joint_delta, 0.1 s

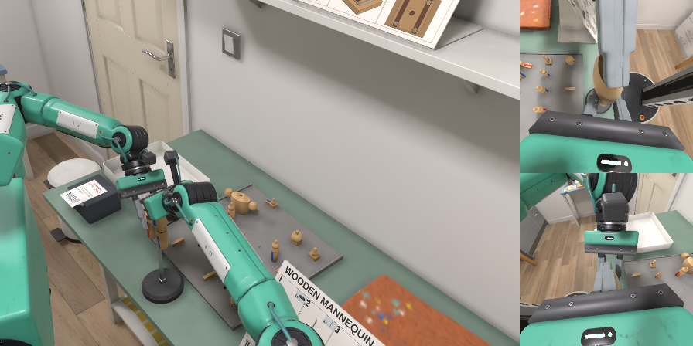R joints 91 11 -86 108 -71 38 -20, 385 229 1075, -28 80 -53, 94 33 0, 0. L joints 92 86 -91 136 -62 57 -43, 381 237 996, 4 -67 -74, -100 -8 1, 25. Torso joints 591. Base. Camera 247 -639 1795, 34 73 -60, 92 -39 5

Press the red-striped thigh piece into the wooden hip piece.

R498500496501497499500501 L504501505499506505502476 B500500500
